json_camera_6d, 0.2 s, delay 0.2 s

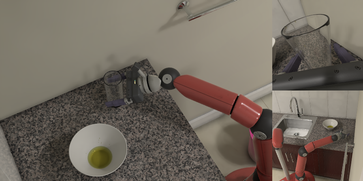R -95 5 1611, -93 20 29, -1 -84 54, 91. Camera 1417, -3 -54 -84
{"arm": {"position": [-0.095, 0.005, 1.611], "rotation": [-0.355, -0.502, -0.789, -0.014, -0.841, 0.541], "gripper": 0.091}}

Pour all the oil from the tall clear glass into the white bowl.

{"arm": {"position": [-0.084, 0.003, 1.608], "rotation": [-0.355, -0.501, -0.789, -0.014, -0.841, 0.541], "gripper": 0.110}}
